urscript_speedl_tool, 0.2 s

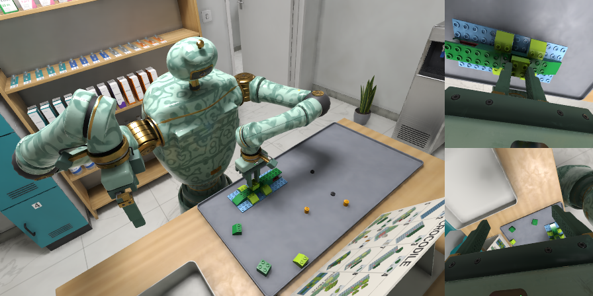R -238 390 341, -1 100 0, -36 0 93, 110. L 28 671 628, 0 100 1, -83 0 -56, 25. Base. Camera 1542, -8 62 78, 99 13 0

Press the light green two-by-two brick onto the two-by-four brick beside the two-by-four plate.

speedl(in_tool([0.000, 0.000, 0.000, 0.00, 0.00, 0.00]), a=5) # right
rq_move(0) # right
speedl(in_tool([-0.001, -0.009, 0.017, -0.02, 0.00, 0.00]), a=5) # left
rq_move(255) # left
set_base([0.000, 0.000, 0.00])
